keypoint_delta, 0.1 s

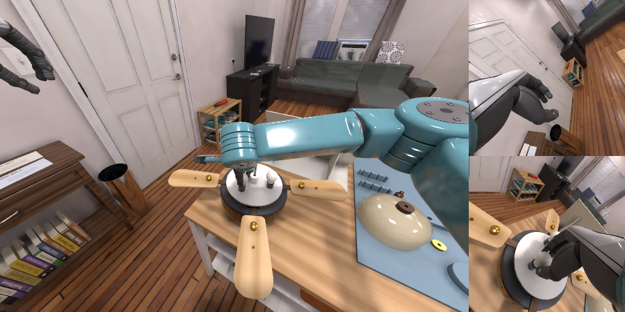R 25 356 331, -1 100 1, 31 0 95, 27, tips 13 25 124, 21 68 125, 4 66 125. L -388 77 333, -1 94 34, 5 34 -94, 26, tips 15 -26 124, 21 -68 125, 5 -68 125. Base. Head 0 39. Camera 543, 0 63 78, 100 0 0

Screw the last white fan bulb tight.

R498499501506500513497500484t505512497i500494499m500497499 L499500500501499505501502496t500500500i500499500m500501500 B500500500 E500500
